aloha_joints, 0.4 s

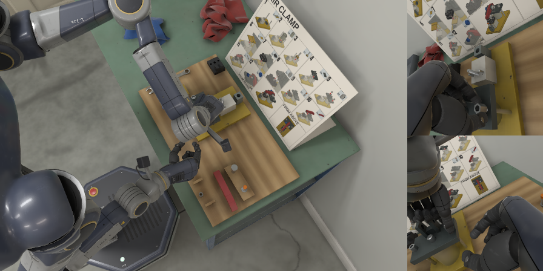R joints -18 -39 0 121 -12 -14 84, 373 -89 139, 50 73 -47, 83 -57 0, 10, tips 15 29 124, 15 64 125, 6 43 74, -10 40 66, -21 39 59. L joints -14 88 -118 73 67 -89 114, 466 -39 121, -10 19 -98, -91 -42 1, 3, tips 15 -34 125, 16 -60 126, 7 -44 74, -10 -40 66, -21 -39 59. Torso joints 696. Base. Camera 267 -411 1049, 16 33 -93, 88 -48 -2
[-0.241, 1.538, -2.051, 1.278, 1.161, -1.548, 1.991, 0.03, 0.015, -0.034, 0.125, 0.016, -0.060, 0.126, 0.007, -0.044, 0.074, -0.010, -0.040, 0.066, -0.021, -0.039, 0.059, -0.315, -0.682, -0.001, 2.113, -0.201, -0.251, 1.472, 0.10, 0.015, 0.029, 0.124, 0.015, 0.064, 0.125, 0.006, 0.043, 0.074, -0.010, 0.040, 0.066, -0.021, 0.039, 0.059, 0.696, 0.000, 0.000, 0.000]

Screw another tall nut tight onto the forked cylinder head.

[-0.132, 1.603, -2.132, 1.502, 0.984, -1.309, 1.791, 0.00, 0.016, -0.046, 0.120, 0.018, -0.048, 0.122, 0.007, -0.044, 0.072, -0.010, -0.040, 0.064, -0.021, -0.039, 0.057, -0.315, -0.681, -0.002, 2.113, -0.201, -0.252, 1.472, 0.10, 0.015, 0.030, 0.124, 0.015, 0.064, 0.125, 0.006, 0.043, 0.074, -0.010, 0.040, 0.065, -0.021, 0.039, 0.059, 0.696, 0.000, 0.000, 0.000]
